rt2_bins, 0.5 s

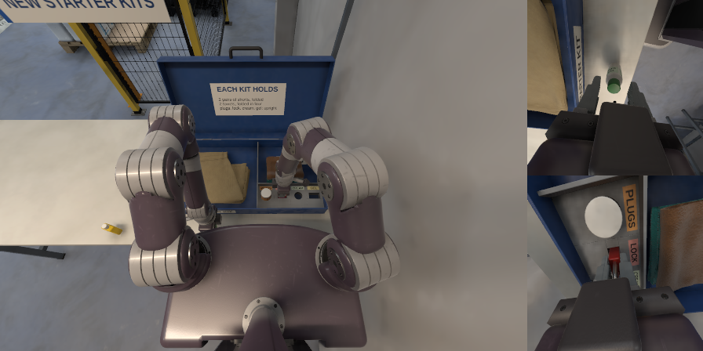R 386 -82 869, -1 0 -100, 100 0 -1, 19. L 226 202 901, 0 0 -100, -100 1 0, 51. Base. Head 0 62. Camera 7 1 1753, 47 0 -88, 0 -100 0

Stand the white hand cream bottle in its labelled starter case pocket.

0 128 128 126 128 128 128 224 128 128 122 128 128 128 117 128 128 128 128 128
